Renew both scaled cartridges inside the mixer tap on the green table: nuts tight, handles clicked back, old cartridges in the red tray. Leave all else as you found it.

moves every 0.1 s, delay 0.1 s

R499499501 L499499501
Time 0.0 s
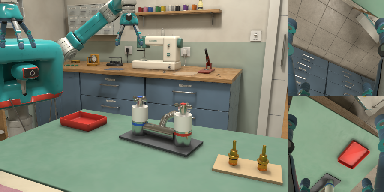C512 R397507467501600500568499573126t500427623i572500623m500572623r428500623e327468459 L488509550499600500433500426126t500573623i573500623m500427623r427500623e461469616

B500500502
B500500506
B499500514
R499498501 L499498501 B499500522
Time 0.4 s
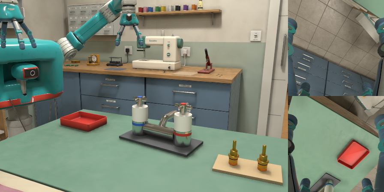C512 R398507468500600500567499574126t500427623i572500623m500572623r428500623e327468459 L488509551499600500433500426126t500573623i573500623m500427623r427500623e461469617

R499497502 L499497502 B498501528
B498502534
L500499501 B498503540
B497504545
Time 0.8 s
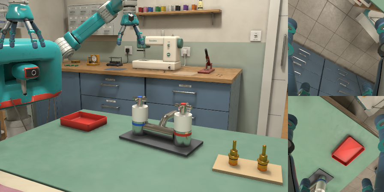C512 R406507473501600500560499580126t500427623i572500623m500572623r428500623e335468458 L488509564499600500440500420126t500573623i573500623m500427623r427500623e456469625

R501499501 L500499501 B497506551
R500499501 B497507558
L500499501 B496509562
B496511566
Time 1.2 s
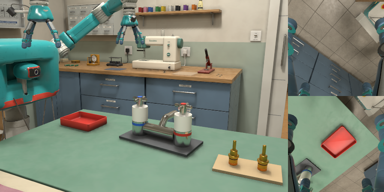C512 R419507483500600500548499588126t500427623i572500623m500572623r428500623e351468457 L487509586499600500453500412126t500573623i573500623m500427623r427500623e446469640

B496514571
L500499501 B495516574
R500499501 L499499501 B495518578
B495521583
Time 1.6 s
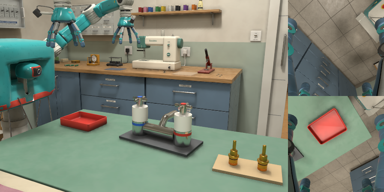C512 R434507499500600500529499596126t500427623i572500623m500572623r428500623e372468460 L480509613499600500472500404126t500573623i573500623m500427623r427500623e429469658

B495523587
B496526590
B498528595
L500499502 B499531595
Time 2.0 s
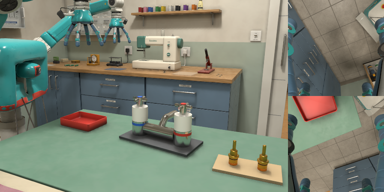C512 R446507521500600501506499600126t500427623i572500623m500572623r428500623e394468468 L463509643499600500495500400126t500573623i573500623m500427623r427500623e405469674

B500534588
B501537583
B502540576
B501543565
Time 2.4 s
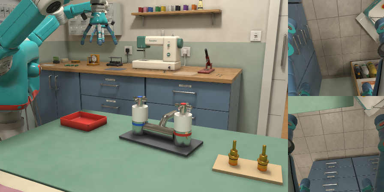C512 R457507552500600501476499597126t500427623i572500623m500572623r428500623e422468486 L437509674500600500524500403126t500573623i573500623m500427623r427500623e372469686

L501499498 B500546560
B499548567
B499551569
B499553564
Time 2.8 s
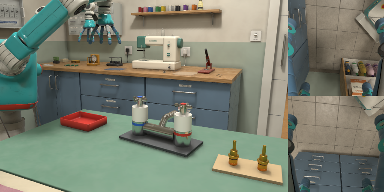C512 R459507575500600501457499590126t500427623i572500623m500572623r428500623e439468504 L415509690500600500544500410126t500573623i573500623m500427623r427500623e348469689

B500556554
B500559539
B499561533
B498563532
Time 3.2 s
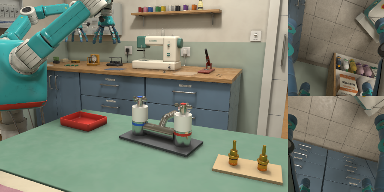C512 R458507599500600500440499580126t500427623i572500623m500572623r428500623e453468526 L392509702500600499561500421126t500573623i573500623m500427623r427500623e324469687

B497565530
B497567524
B497567528
B497569524
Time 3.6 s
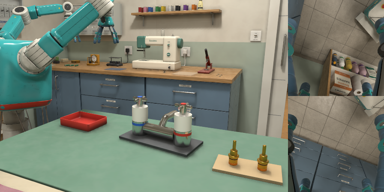C512 R455507611500600501431499572126t500427623i572500623m500572623r428500623e458468538 L378509706499600499570500428126t500573623i573500623m500427623r427500623e312469684

L499500503 B498571505
R502499498 B498572496
L501497496
hold
